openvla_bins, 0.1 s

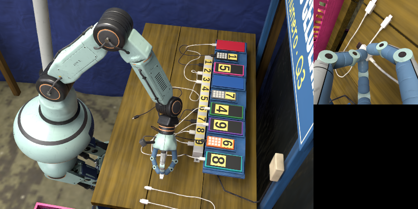R 21 250 1269, -9 98 17, 12 -16 98, 6, tips 0 -6 140, 14 2 144, -14 3 144. Base. Camera 1232, -1 -62 -78

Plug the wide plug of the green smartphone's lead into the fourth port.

126 117 120 127 123 123 0 128 128 128 128 128 128 128 128 128 128 128 128
